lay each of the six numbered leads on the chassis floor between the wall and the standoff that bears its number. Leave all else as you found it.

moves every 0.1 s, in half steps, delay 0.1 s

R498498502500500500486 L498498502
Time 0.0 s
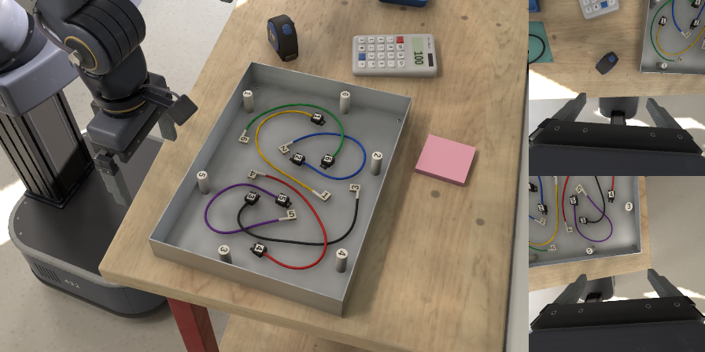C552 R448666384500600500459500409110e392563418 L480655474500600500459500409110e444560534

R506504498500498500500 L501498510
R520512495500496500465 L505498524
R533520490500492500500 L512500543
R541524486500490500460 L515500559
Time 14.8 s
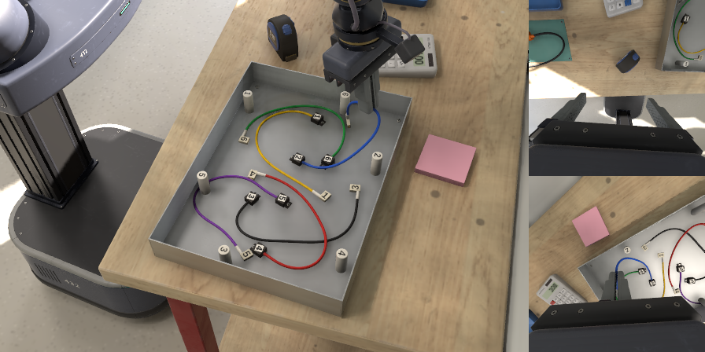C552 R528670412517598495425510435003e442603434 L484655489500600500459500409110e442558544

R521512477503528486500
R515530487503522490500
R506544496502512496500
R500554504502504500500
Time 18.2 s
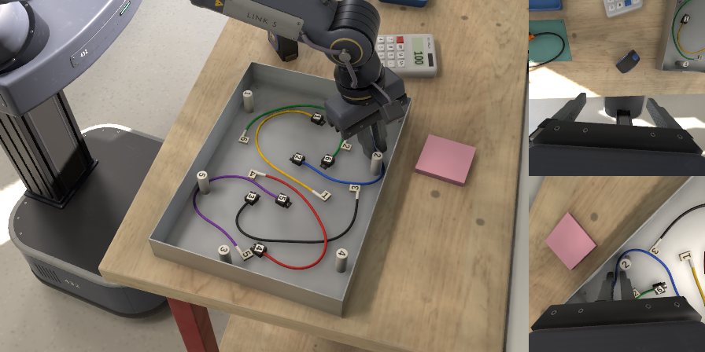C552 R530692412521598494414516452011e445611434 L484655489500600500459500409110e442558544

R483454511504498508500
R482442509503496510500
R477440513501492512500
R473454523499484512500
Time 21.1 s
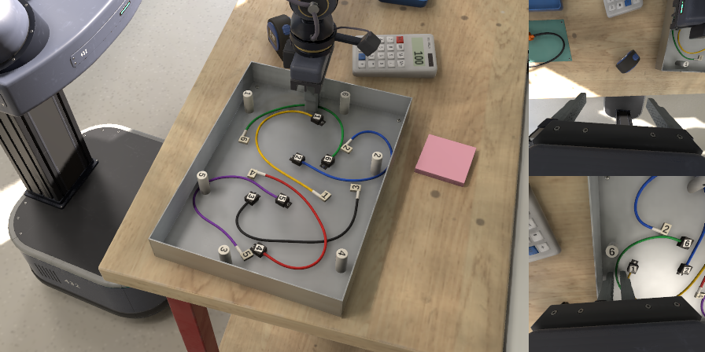C552 R506694438500600500478500403011e439594442 L484655489500600500459500409110e442558544

R480498507500470500500
R478498503500470500500
R474498501500468500500
R472498499500466500500
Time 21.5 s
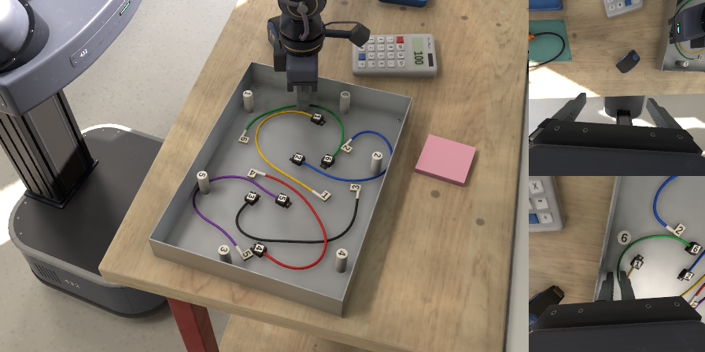C552 R502694439500600500501500400011e437591440 L484655489500600500459500409110e442558544

R470500498500468500500
R474500497500474500500
R484500499500484500500
R494498500
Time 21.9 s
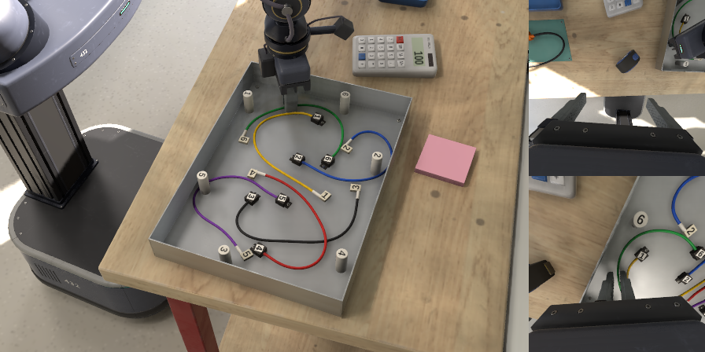C552 R497695439500600500520500402011e434588438 L484655489500600500459500409110e442558544

hold
R498498500500502500489
hold
hold
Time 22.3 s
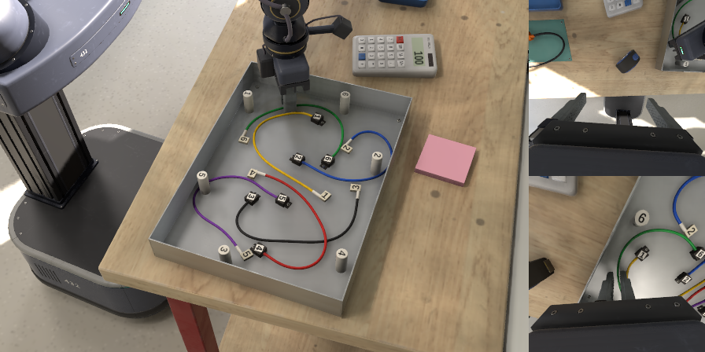C552 R497695439500600500520500402009e434588438 L484655489500600500459500409110e442558543

hold
hold
hold
R498482500
R500464500500498500500
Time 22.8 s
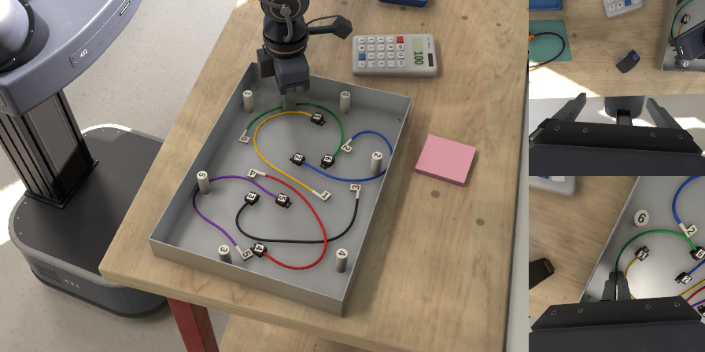C552 R497694438500600500520500402003e434588438 L484655489500600500459500409110e442558543

R510440501500492500500
R522426499500488500500
R532416498500484500500
R538418498500482500500
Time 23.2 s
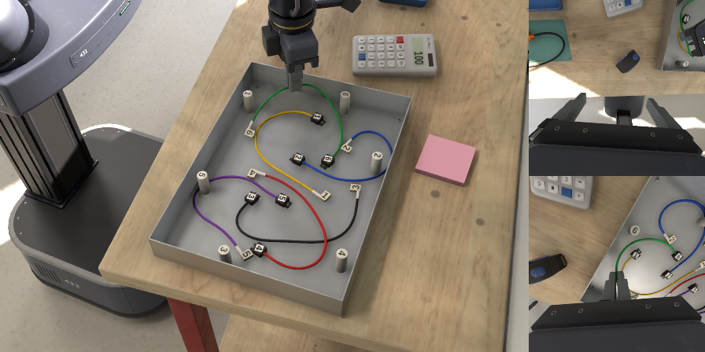C552 R502679438500600500528500404003e431584438 L484655489500600500459500409110e442558544

R542436496500480500500
R544464496500480500500
R542492496500482500500
R536514498500484500500
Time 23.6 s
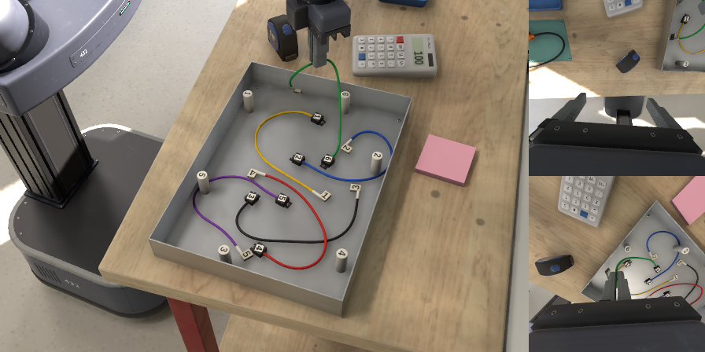C552 R511670437500600500542500409003e436590438 L484655489500600500459500409110e442558543

R518536499500490500500
R502550500500496498500
R492556500
R490558497
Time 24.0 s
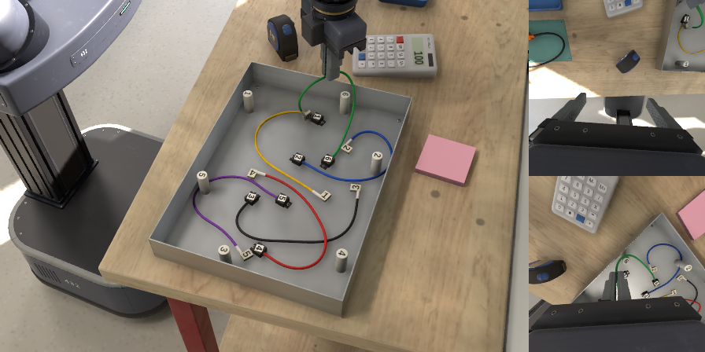C552 R514680437500600500546500411003e439596438 L484655489500600500459500409110e442558544

R492558496
R494552496
R494544496
R494534496
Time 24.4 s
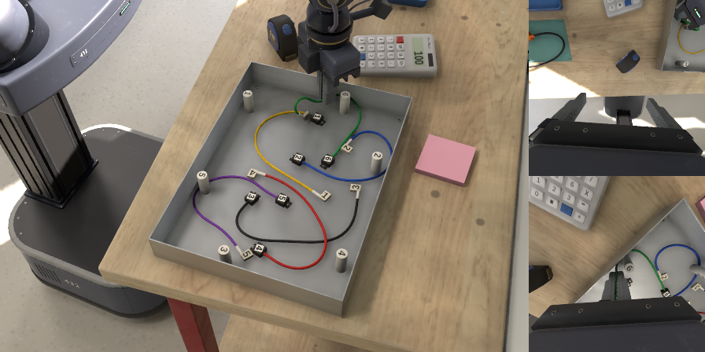C552 R513692436500600500546500411003e441600437 L484655489500600500459500409110e442558544

R496520500
hold
hold
R498496500
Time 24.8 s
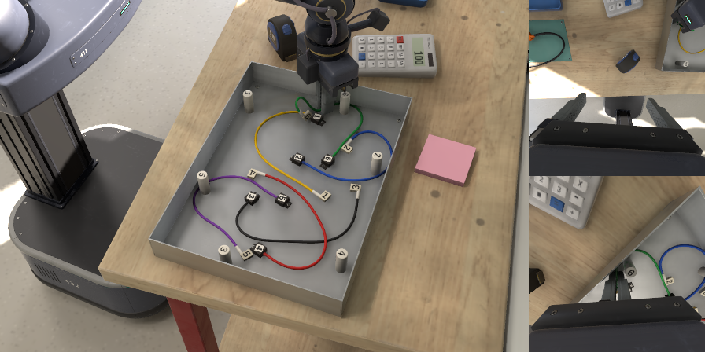C552 R512695436500600500546500411003e442601437 L484655489500600500459500409110e442558544

hold
hold
hold
hold
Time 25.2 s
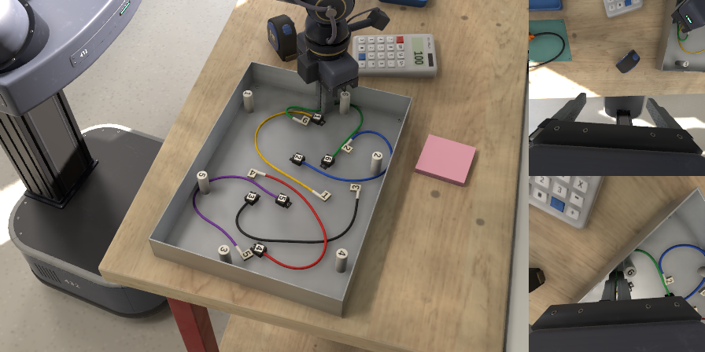C552 R512694436500600500546500411003e441601437 L484655489500600500459500409110e442558544

hold
hold
hold
R498498500500500500510
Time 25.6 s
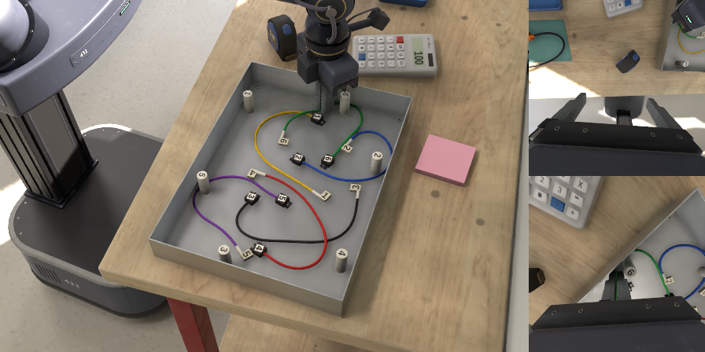C552 R512694436500600500546500411003e441601437 L484655489500600500459500409110e442558544

R498498500500500500508
hold
hold
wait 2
R496496500
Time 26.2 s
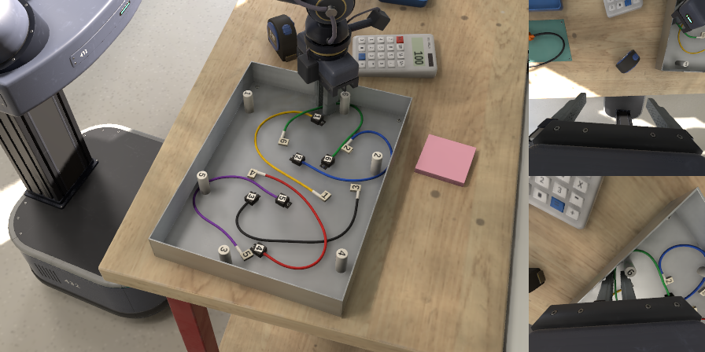C552 R512694436500600500546500411013e441601437 L484655489500600500459500409110e442558544

R494482498
R492464498
R494442498
R496430496
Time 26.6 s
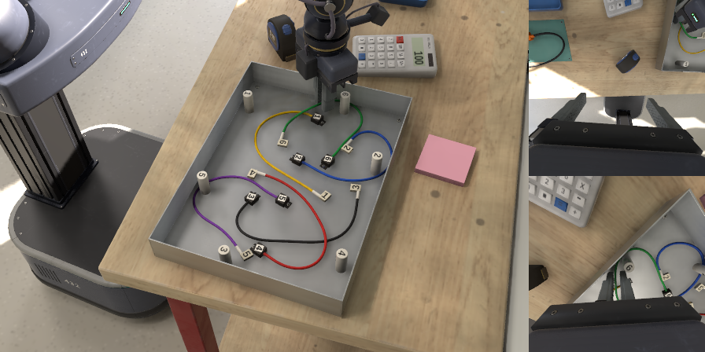C552 R512691436500600500546500411011e440599436 L484655489500600500459500409110e442558544

R495438484500504500500
R492460466500508500500
R491480437500514500500
R486496417500518500500
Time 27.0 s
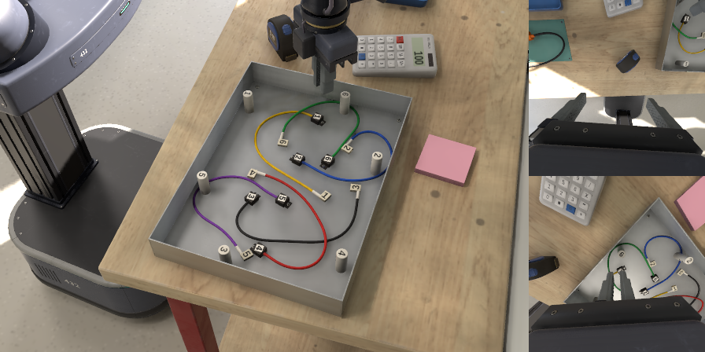C552 R511678430501600500543500410011e436593433 L484655489500600500459500409110e442558544

R483502401498522498500
R483502395498524498500
R484504393500524498500
R484504393500524498500
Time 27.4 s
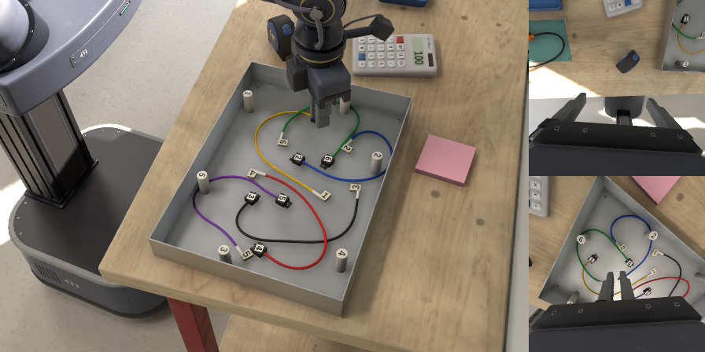C552 R508678408501600499526499404011e434595423 L484655489500600500459500409110e442558544

R483504395498524498500
R484504393498524498500
R483504399500524498500
R485502409500522498500
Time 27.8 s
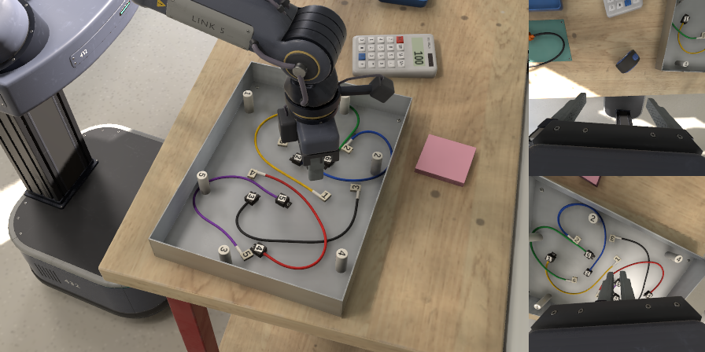C552 R505680385503600499509499400011e433602414 L484655489500600500459500409110e442558544

R488502425498518498500
R492502454498510500500
R495500478500504500500
R496498494
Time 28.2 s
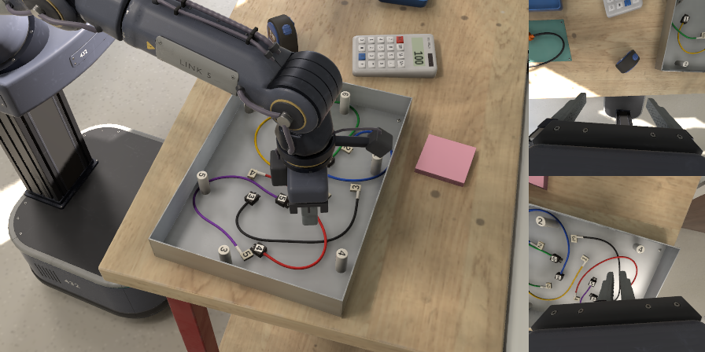C552 R502680371503600498497498400011e433609409 L484655489500600500459500409110e442558544

hold
hold
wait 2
R500498504
hold
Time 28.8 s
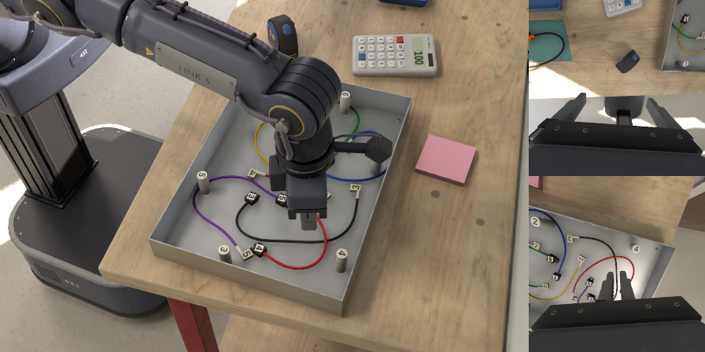C552 R502680370503600499497499400011e432609409 L484655489500600500458500409110e442558544

hold
hold
R498512502500502502500
R498528502
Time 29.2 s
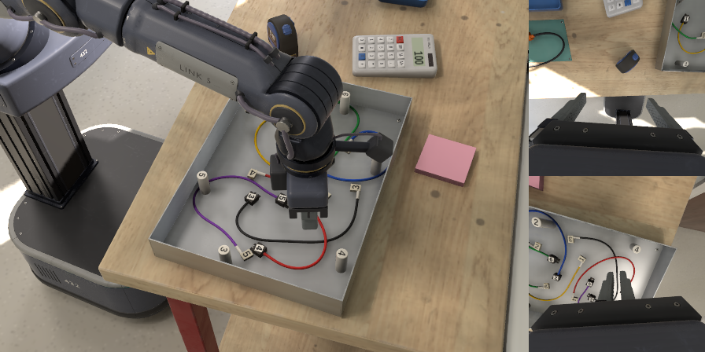C552 R503681371503600499497499400011e433610409 L484655489500600500459500409110e442558544

R498546502502500504500
R498552502
R498548502502500502500
R500534504500498500500
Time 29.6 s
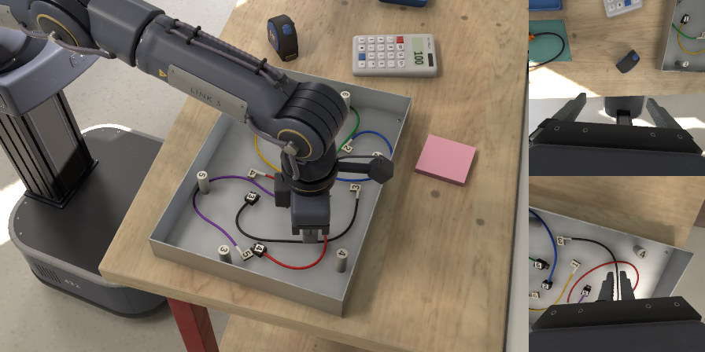C552 R503691371500600500497500400011e435616408 L484655489500600500459500409110e442558544

R510518505498488496500
R520504507496478494500
R524500505494474492500
R522498501492476492500
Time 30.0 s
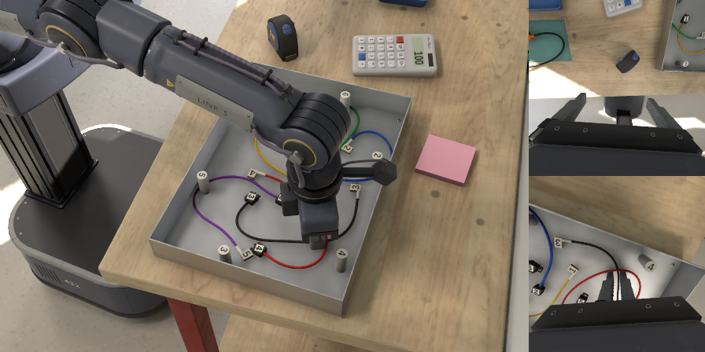C552 R507695371504600498510497401011e436620409 L484655489500600500459500409110e442558544

R512498499496486494500
R504498500
hold
R498498502498500500489
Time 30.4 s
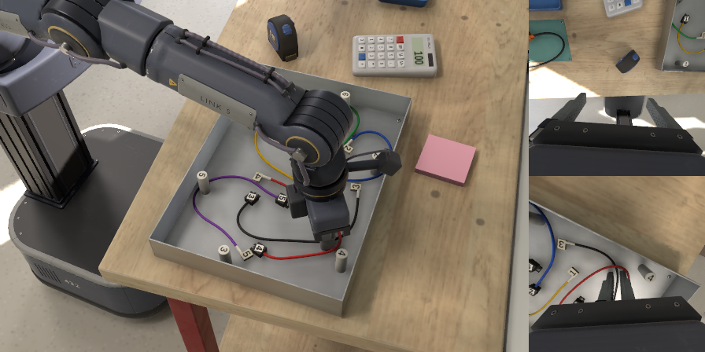C552 R509694371507600497516496401011e436620409 L484655489500600500459500409110e442558544

hold
hold
hold
hold
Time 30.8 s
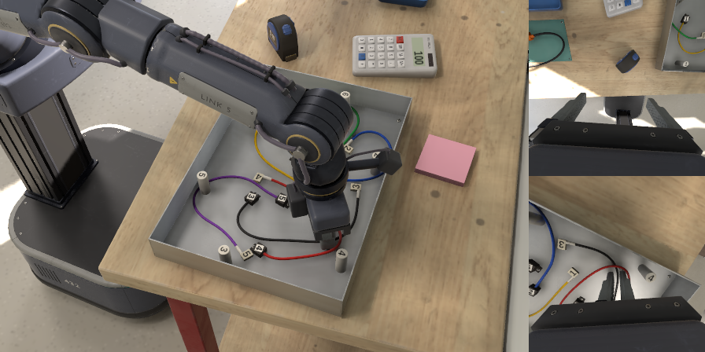C552 R509694371507600496516495402003e436620410 L484655489500600500459500409110e442558544

hold
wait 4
R496498502
hold
hold
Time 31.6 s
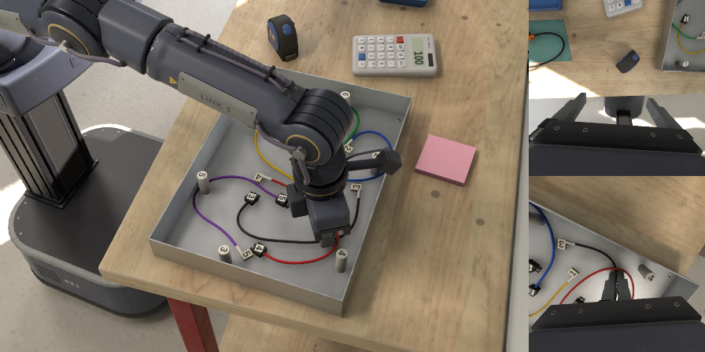C552 R509694371507600496516495401003e436620409 L484655489500600500459500409110e442558544

hold
hold
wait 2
R484488497
R472478493502500502500
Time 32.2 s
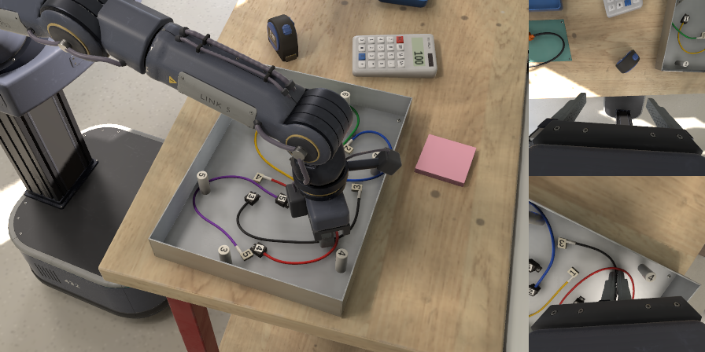C552 R507694371507600496516495401003e436617409 L484655489500600500459500409110e442558544

R461476488504500506500
R453480486506500508500
R457466488506496508500
R464450492504490506500
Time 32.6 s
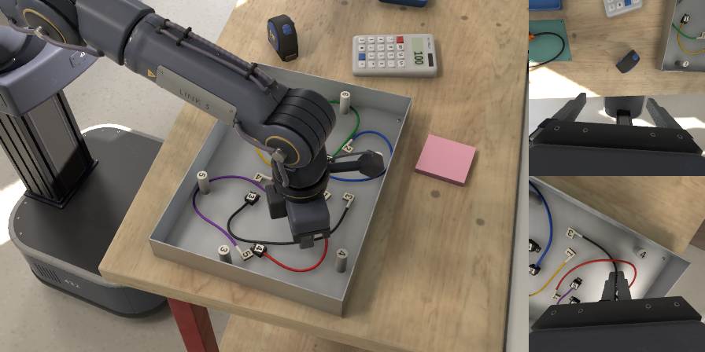C552 R499688368502600499518499402003e431611406 L484655489500600500459500409110e442558544

R472432497502486504500
R476420497500482502500
R468428492500480500500
R459448488500482500500
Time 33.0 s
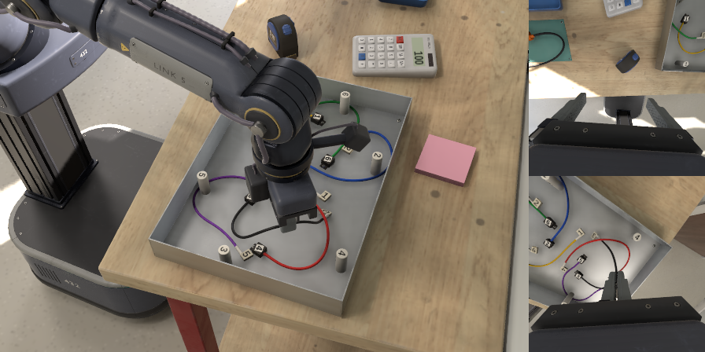C552 R493673366500600500530500405003e426600406 L484655489500600500459500409110e442558544

R451470483500484500500
R449488481500484500500
R449502481500486500500
R457512484500488500500
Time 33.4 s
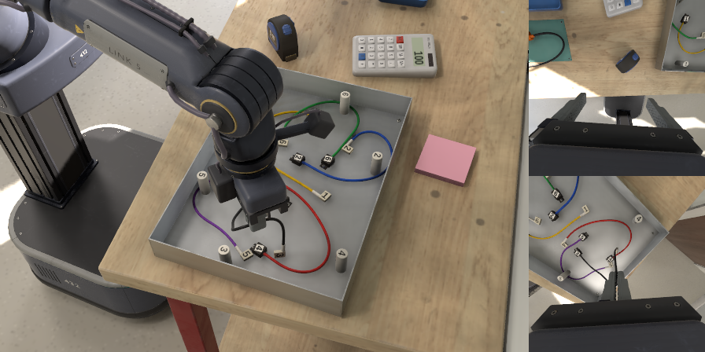C552 R482670362500600500541500409003e418592403 L484655489500600500459500409110e442558544

R473528489500490500500
R488542493
R498556500
R506562502
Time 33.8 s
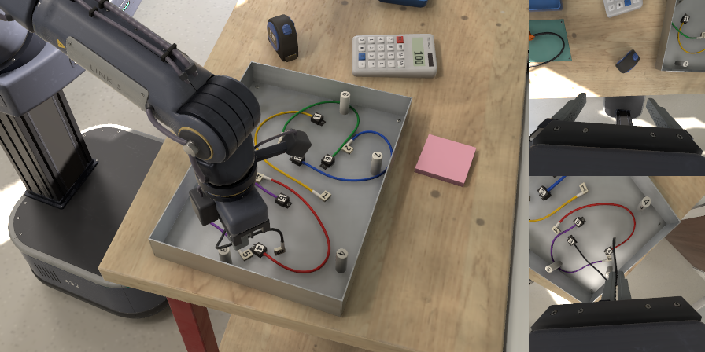C552 R479679360500600500545500411003e417594401 L484655489500600500459500409110e442558544

R506558506
R504552506
R502546506
R502536504
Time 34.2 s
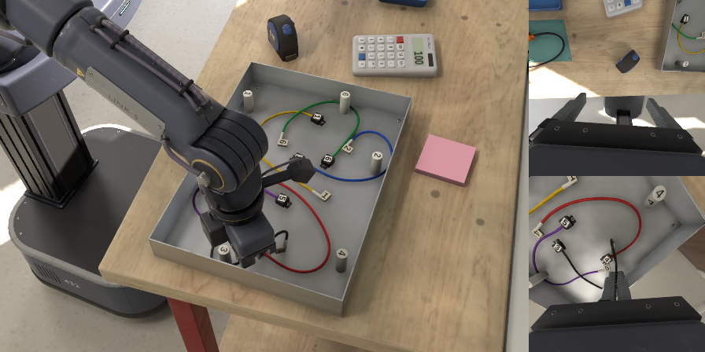C552 R480691361500600500545500411003e420599399 L484655489500600500459500409110e442558544

R500518504
hold
R498498502
hold
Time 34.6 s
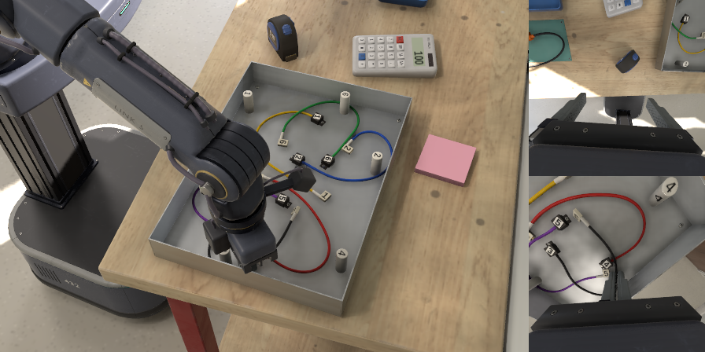C552 R480694361500600500545500411003e420600399 L484655489500600500459500409110e442558544

hold
R500498502
hold
hold
